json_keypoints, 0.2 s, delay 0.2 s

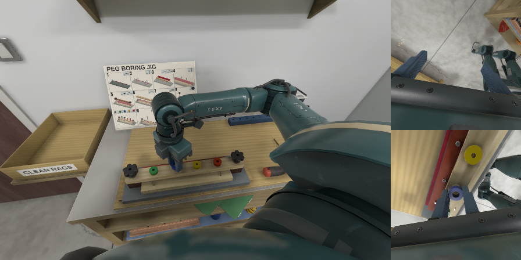R 362 -162 104, 0 0 -100, -98 -17 0, 26. L 271 514 289, 0 0 -100, 0 -100 0, 110. Base. Head -36 42. Camera 97 -49 502, 60 -44 -67, -59 -81 0
{"right": {"points": [361.9, -162.0, 223.8, 385.0, -158.0, 103.8, 339.3, -166.0, 103.7]}, "left": {"points": [270.7, 513.9, 408.5, 270.8, 448.9, 288.5, 270.8, 578.9, 288.5]}, "base": [0.0, 0.0, 0.000], "head": [-0.626, 0.731]}

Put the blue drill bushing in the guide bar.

{"right": {"points": [361.7, -162.0, 218.7, 372.1, -162.7, 98.8, 352.1, -161.4, 98.7]}, "left": {"points": [271.1, 513.6, 408.8, 271.1, 448.6, 288.8, 271.1, 578.6, 288.8]}, "base": [-0.2, -0.1, 0.000]}
